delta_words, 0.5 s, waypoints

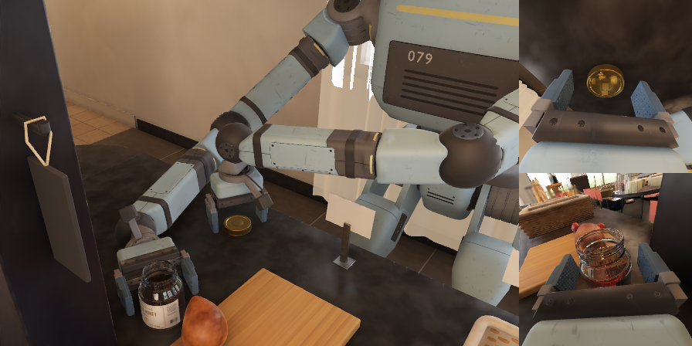R -155 528 556, 44 0 -90, -90 0 -44, 94. L -45 557 802, 0 100 0, -93 0 -37, 94. Camera 583, 0 49 87, 100 0 0

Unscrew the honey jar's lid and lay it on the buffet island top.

R left 30 up 15 away 58 tipaway 0 L up 100
